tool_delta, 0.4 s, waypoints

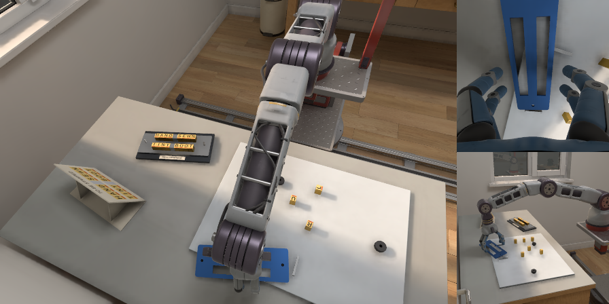R -9 712 165, 5 99 13, 8 -13 99, 98, tips 18 -57 147, 18 57 147, -18 57 147, -18 -57 147. Camera 758, -7 82 57, 100 8 0

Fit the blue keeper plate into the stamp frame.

R502499521501501499488t500504500i500494500m500494500r500506500
